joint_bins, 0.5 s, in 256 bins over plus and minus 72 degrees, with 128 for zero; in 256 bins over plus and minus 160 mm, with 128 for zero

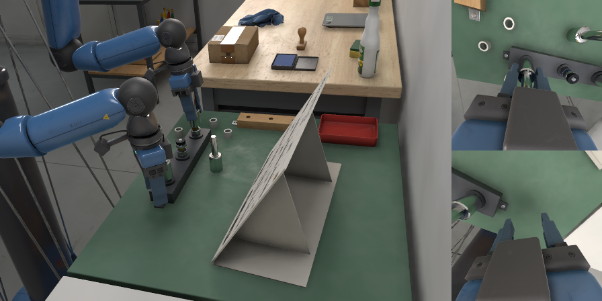R joints -18 -6 113 0 -106 -19, 380 -119 92, 0 0 -100, 60 -80 0, 56. L joints 0 -16 124 0 -99 0, 364 214 106, 15 0 -99, 0 -100 0, 33. Torso joints 761. Base. Camera 744 -810 669, -23 81 -54, 97 24 -7

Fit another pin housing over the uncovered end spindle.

128 128 128 128 128 128 151 128 127 125 128 132 128 1 128 128 128 128
